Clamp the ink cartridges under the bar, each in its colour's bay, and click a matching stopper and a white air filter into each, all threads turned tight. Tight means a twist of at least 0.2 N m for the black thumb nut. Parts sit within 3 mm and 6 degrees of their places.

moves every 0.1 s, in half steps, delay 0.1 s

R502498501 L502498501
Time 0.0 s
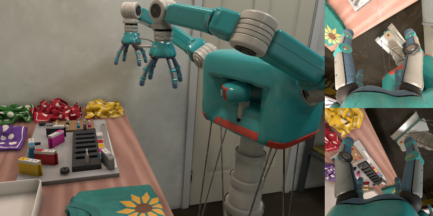C517 R468547567501600501554500416126t500427623i572500623m500572623r428500623e504510626 L502548476501600500446501584126t500573623i573500623m500427623r427500623e557507432

B504500502
B516500506
B531500513
B543501520
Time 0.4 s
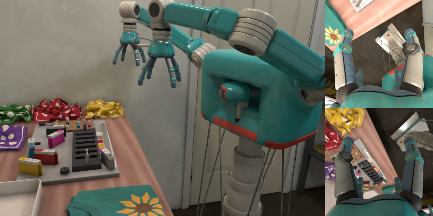C517 R465546564500600500555500416126t500427623i572500623m500572623r428500623e501510624 L500547473500600499445501584126t500573623i573500623m500427623r427500623e555507430

R491500491 B551501526
B556501526
B556502522
B551503519
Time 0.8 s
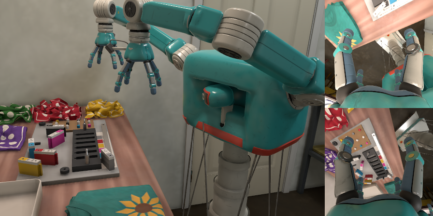C517 R442547541501600501561500421126t500427623i572500623m500572623r428500623e476510606 L484548453501600500439501579126t500573623i573500623m500427623r427500623e543507416

R503498502 B540503512
B527504501
B513505492
hold
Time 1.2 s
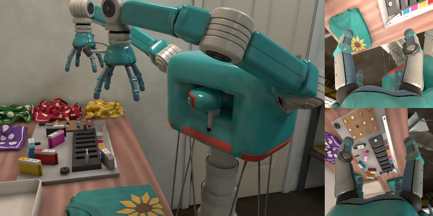C517 R428547525501600501565500424126t500427623i572500623m500572623r428500623e456510589 L474548439501600500435501576126t500573623i573500623m500427623r427500623e535507404

R504496505
hold
hold
hold
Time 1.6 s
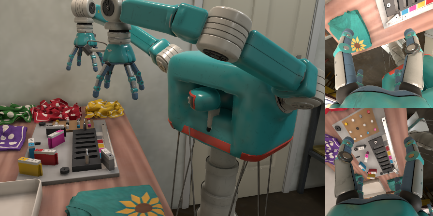C517 R428547527501600501564500423126t500427623i572500623m500572623r428500623e457510590 L473548441501600500436501577126t500573623i573500623m500427623r427500623e533507403

hold
hold
hold
R494508498500498500500t500504500i496500500m500496500r504500500 L513498492 B500500500
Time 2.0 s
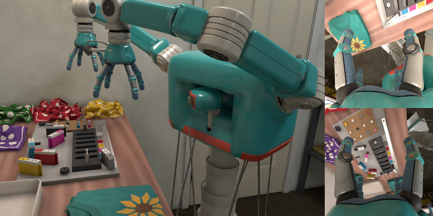C517 R429547527501600501564500423126t500427623i572500623m500572623r428500623e458510591 L474548441501600500436501577126t500573623i573500623m500427623r427500623e533507404

R487522498500492500500t500512500i488500500m500488500r512500500 L531496480
R477536494500476500500t500512500 L555494461
R470546491500460500500t500510499i490500499m500490499r510500499 L577496444
R464554489500446500500t500506499i490500499m500490499r510500499 L593498431
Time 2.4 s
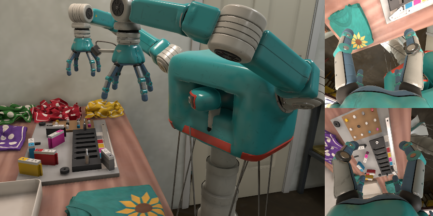C517 R425553527501600501573500431108t500439623i561500624m500561624r439500624e457510590 L482547435501600500436501577126t500573623i573500623m500427623r427500623e538506397

R464558489500436500500t500505500i489500500m500489500r511500500 L602496425500500500500
R461560489499428502500t500505500i488500500m500488500r512500500 L605494425
R459562488499424502500t500506500i487500500m500488500r513500500e477508477 L605496425
R459562488499424502500t500507500i488500500m500488500r512500500 L605498425e610504438
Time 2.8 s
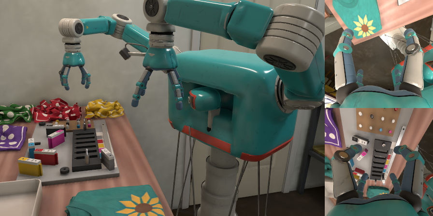C517 R416566524501600501597499474088t500446623i548500623m500548623r452500623e454510586 L504547419500600500436500577126t500573623i573500623m500427623r427500623e557507377

R461564489500424500500t500508500i488500500m500488500r512500500 L606498423e619506447
R459562488500424500500t500509500i488500500m500488500r512500500 L607496422498500499500e624512456
R460562487499426502500t500509500i489500500m500488500r511500500 L604496422e625516469
R459564488499426502500t500512500i495500500m500495500r505500500 L604496422e632516480
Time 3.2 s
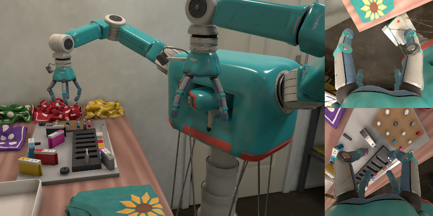C517 R407581521501600502596498529064t500456623i534500623m500534623r466500623e448511579 L527548402500600500436500577126t500573623i573500623m500427623r427500623e582508365

R463560491499430502500t500512500i495500500m500495500r505500500 L605496425
R465558490499440502500i499500500m500499500r501500500 L600496429498500499500
R470552491500452500500t500507497i485500495m500485495r515500495 L588498438
R475540494500470500500t500503500i499500500m500499500r501500500 L561496455
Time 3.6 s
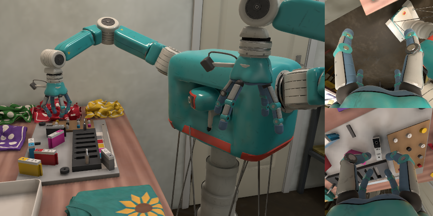C517 R399594519500600502571499570046t500469623i529500623m500529623r471500623e442514571 L548547387500600500437500577126t500573623i573500623m500427623r427500623e610512363

R483530496499486502500t500508498i490500497m500490497r510500497 L540496472
R493514500t500518494i479500490m500479490r521500490 L519498487
R499502502t500500501i501500500m500501500r499500500
Rt500493503i512500504m500512504r488500504
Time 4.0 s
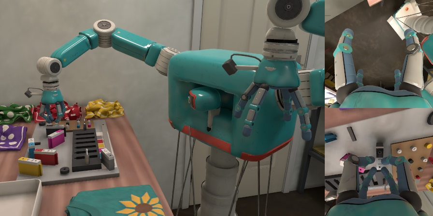C517 R396600518500600502564499577016t500483619i512500617m500512617r488500617e440517567 L556547381501600500437500577126t500573623i573500623m500427623r427500623e622514366

Ri516500506m500516506r484500506
hold
L502496501
L502494501
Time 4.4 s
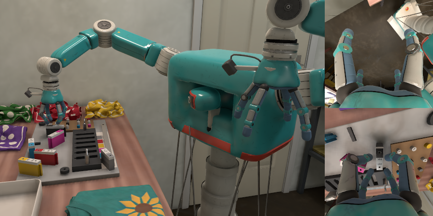C517 R396600518500600502564499577041t500473623i527500623m500527623r473500623e440517567 L555548381501600500437501577126t500573623i573500623m500427623r427500623e622514366

R503494500 L502494501
hold
L502496501
hold
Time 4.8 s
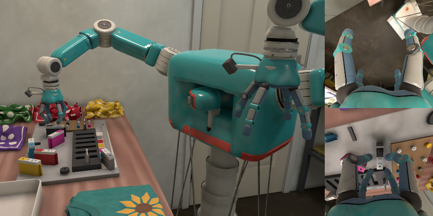C517 R396599518500600502564499577041t500472623i527500623m500527623r473500623e440517567 L556547381501600500437501577126t500573623i573500623m500427623r427500623e622514366

hold
R501510506
R503522507497498500500
R501528506
R500526503
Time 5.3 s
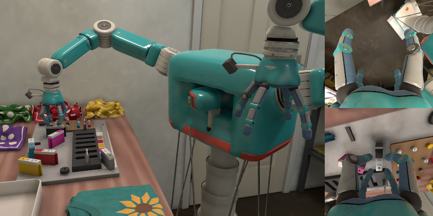C517 R396602519500600501564499577041t500472623i527500623m500527623r473500623e440518568 L556547381501600500437501577126t500573623i573500623m500427623r427500623e622514366

R502516501 L502498501
hold
hold
hold
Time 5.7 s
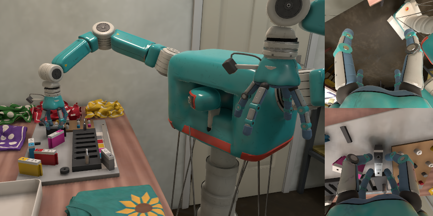C517 R396606519500600501563500577042t500472623i527500623m500527623r473500623e439520567 L556547381501600500437501577126t500573623i573500623m500427623r427500623e622514366

R500498500t500505500i495500500m500495500r505500500
hold
Rt500505500i495500500m500495500r505500500
Rt500505500i495500500m500495500r505500500
Rt500505500i495500500m500495500r505500500
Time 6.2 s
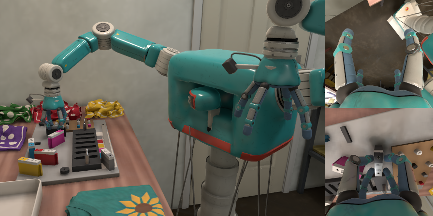C517 R396606519500600501563500577033t500477623i523500623m500523623r477500623e439520567 L556547381501600500437501577126t500573623i573500623m500427623r427500623e622514366

Rt500505500i495500500m500495500r505500500
Rt500502498i496500498m500496498r504500498
Rt500506496i490500495m500490495r510500495
Rt500511494i484500492m500484492r515500492
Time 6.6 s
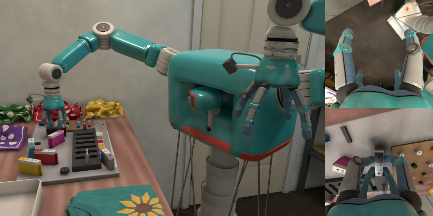C517 R396606519500600501563500577027t500480624i521500624m500521624r480500624e439520567 L556547381501600500437501577126t500573623i573500623m500427623r427500623e622514366

Rm500484492r515500492
R502490501m500485493r515500493
R502474501
R504452498500490500500i485500493
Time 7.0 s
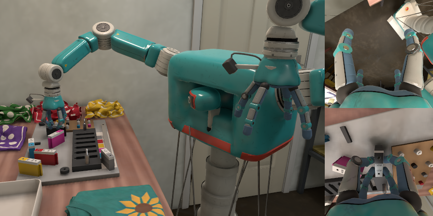C517 R396606519500600501563500577024t500481622i519500622m500519622r481500622e439519567 L556547381501600500437501577126t500573623i573500623m500427623r427500623e622514366

R509432491500472500500
R514432483502452501500
R523450475502438501500
R530472468500432500500e501488491
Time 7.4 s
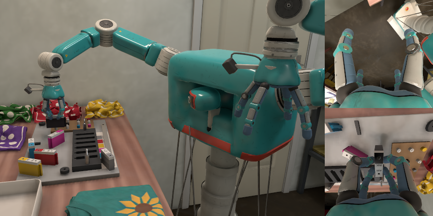C517 R398594517499600501547500588024t500481622i519500622m500519622r481500622e441516570 L556547381501600500437501577126t500573623i573500623m500427623r427500623e622514366

R533488464500430500500e499490484
R535496461500428500500
R535498461500430500500
R534498463500430500500
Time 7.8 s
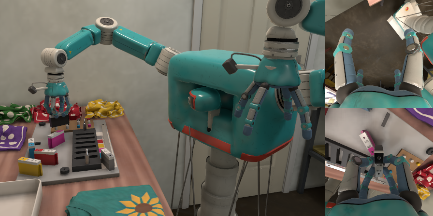C517 R404590509499600501497499600024t500481622i519500622m500519622r481500622e441514567 L556547381501600500437501577126t500573623i573500623m500427623r427500623e622514366

R537498462500430500500
R537498462500430500500
R535498461500430500500e494492474
R535498461500430500500
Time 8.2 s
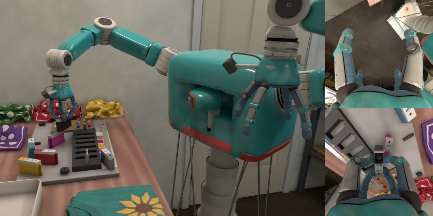C517 R412591501499600501447499585024t500481622i519500622m500519622r481500622e439515563 L556547381501600500437501577126t500573623i573500623m500427623r427500623e622514366

R535496461500430500500
R534498463500430500500
R534498463500430500500
R535498461500430500500
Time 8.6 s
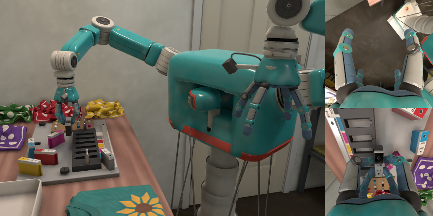C517 R419591492499600501411499546024t500481622i519500622m500519622r481500622e438514557 L556547381501600500437501577126t500573623i573500623m500427623r427500623e622514366

R537496462500430500500e495496465
R535496464501430498500
R535496461501430498500
R535498461500430500500
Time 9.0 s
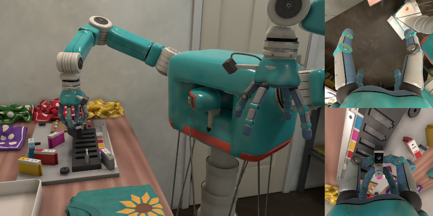C517 R426590483500600501400500495024t500481622i519500622m500519622r481500622e437514550 L556547381501600500437501577126t500573623i573500623m500427623r427500623e622514366

R535498461500428500500
R535498461500430500500
R535498461498430499500e499502460
R534508463500432497500e498504457
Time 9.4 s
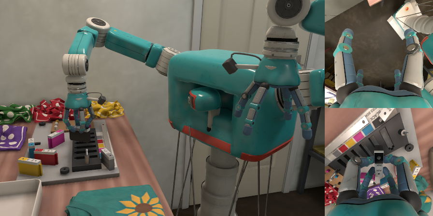C517 R433591475500600502416501446024t500481622i519500622m500519622r481500622e436515542 L556547381501600500437501577126t500573623i573500623m500427623r427500623e622514366

R533526464501438498500
R524538473500454500500
R514538488500476500500
R505526496498492499500
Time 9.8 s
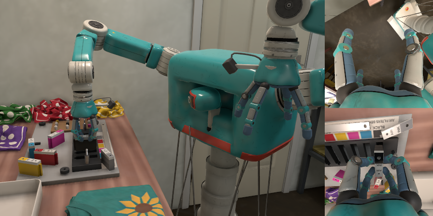C517 R440596467500600502448502415024t500481622i519500622m500519622r481500622e435518534 L556547381501600500437501577126t500573623i573500623m500427623r427500623e622514366

hold
hold
R502496501
hold
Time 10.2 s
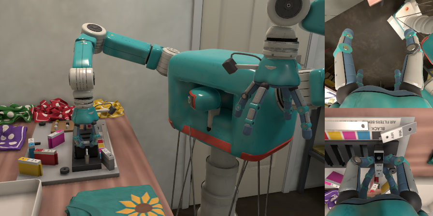C517 R440600466501600502451502413024t500481622i519500622m500519622r481500622e434520533 L556547381501600500437501577126t500573623i573500623m500427623r427500623e622514366

R500500503
R498506503497500500500
R498514503
R498520503
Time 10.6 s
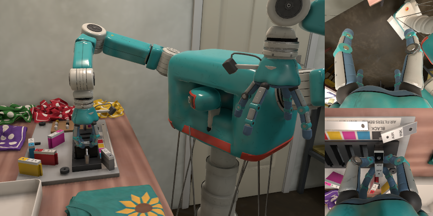C517 R440600467501600501451501413024t500481622i519500622m500519622r481500622e434521533 L556547381501600500437501577126t500573623i573500623m500427623r427500623e622514366

R499520502
R500518500r514499494
R503512500
R502504501
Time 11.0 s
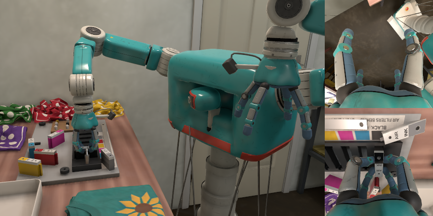C517 R439605467501600501451501413024t500481622i519500622m500519622r481500622e433523532 L556547381501600500437501577126t500573623i573500623m500427623r427500623e622514366

hold
hold
R502498501t500505498i492500497m500492497r507500497
Rt500501500i499500500m500499500r501500500
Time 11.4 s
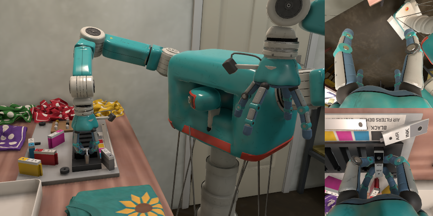C517 R440606467501600501451501413024t500481622i519500622m500519622r481500622e433524532 L556547381501600500437501577126t500573623i573500623m500427623r427500623e622514366

Rt500499500i501500500m500501500r499500500
R502498501t500497500i502500500m500503500r498500500
Ri502500499r497500499
Rr498500500
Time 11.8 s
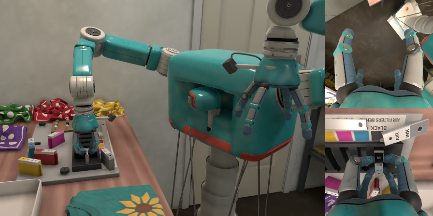C517 R440606467501600500451501413029t500479623i521500623m500521623r479500623e433524532 L556547381501600500437501577126t500573623i573500623m500427623r427500623e622514366

R500496500t500497500i503500500m500503500r497500500
R500482500t500496500i505500500m500505500r495500500
R493466503500502500500t500496500r496500500
R467460508500518500500
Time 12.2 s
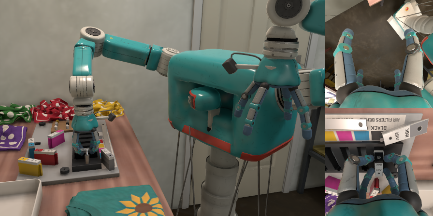C517 R439605467501600501451501413035t500475623i524500622m500524623r476500622e433523532 L556547381501600500437501577126t500573623i573500623m500427623r427500623e622514366

R438464515500540500500i502500501r498500501
R416476519502564501500e502490518
R409488521502578501500e500498510
R406494522502584501500e498506506
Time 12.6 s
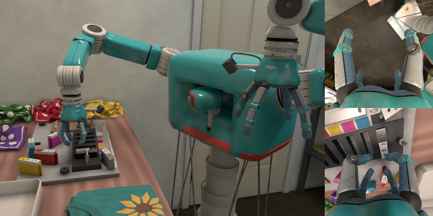C517 R428599470501600501429501430041t500473623i527500623m500527623r473500623e434521537 L556547381501600500437501577126t500573623i573500623m500427623r427500623e622514366

R405496523502586501500t500499500e499506502
R406496522500588503500
R407496520500584503500
R412500521499576502500
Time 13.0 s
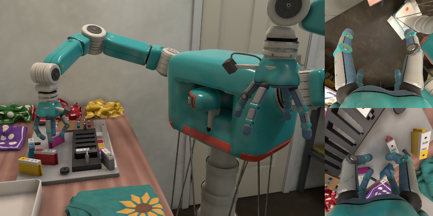C517 R407598474500600501401500487041t500472623i528500623m500527623r472500623e433522537 L556547381501600500437501577126t500573623i573500623m500427623r427500623e622514366

R423506519499564502500
R445514515502540501500
R467516508502516501500
R486512502
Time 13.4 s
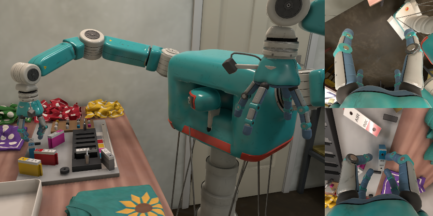C517 R391600478500600502405500533042t500472623i528500623m500527623r472500623e433527533 L556547381501600500437501577126t500573623i573500623m500427623r427500623e622514366

R497502500499500502500
hold
hold
R503504502498502499500
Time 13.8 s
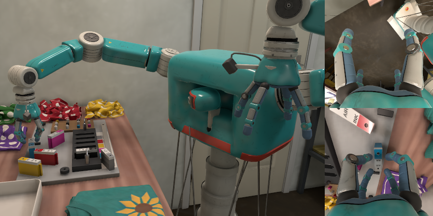C517 R389601479500600501406499534042t500472623i528500623m500527623r472500623e432528532 L556547381501600500437501577126t500573623i573500623m500427623r427500623e622514366

R503514502
R503518502
R502516501
R502508501500500500500
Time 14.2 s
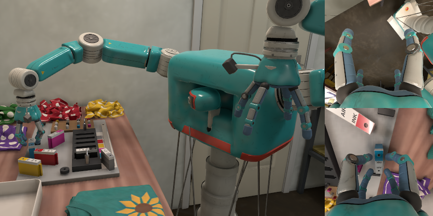C517 R389604479500600501406500535042t500472623i528500623m500527623r472500623e432530533 L556547381501600500437501577126t500573623i573500623m500427623r427500623e622514366

R502502501
hold
hold
Rt500503501i495500500m500496501r505500500
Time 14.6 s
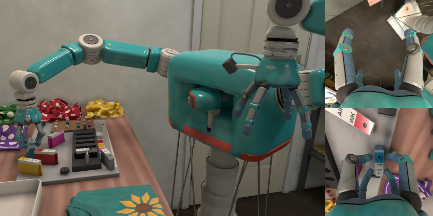C517 R389606479500600501406500535042t500472623i528500623m500527623r472500623e432530533 L556547381501600500437501577126t500573623i573500623m500427623r427500623e622514366

R502498501t500504501m500496501
Rt500504500i494500500m500495500r506500500
Rt500506500i494500500m500493500r506500500
Rt500506500i494500500m500494500r506500500
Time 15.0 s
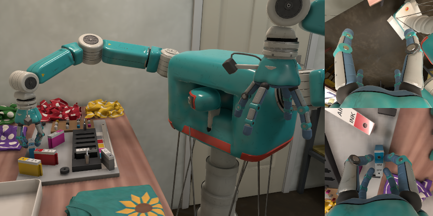C517 R389606479500600501406500535035t500476623i523500623m500524624r477500623e432530533 L556547381501600500437501577126t500573623i573500623m500427623r427500623e622514366

Rt500505500i494500500m500494500r506500500
R500498500t500502499i495500498m500495498r505500498
Rt500506496i489500494m500488494r511500494
Rt500511494i484500491m500483491r516500491
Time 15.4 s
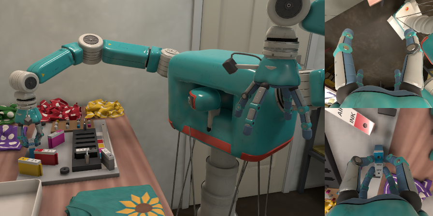C517 R389606479500600501406500535028t500479624i520500624m500520625r480500624e432530532 L556547381501600500437501577126t500573623i573500623m500427623r427500623e622514366

R502494501t500512494i484500491m500483491r517500491
R503482502t500511495i485500493r516500492
R507468500500498500500
R530462499500482500500
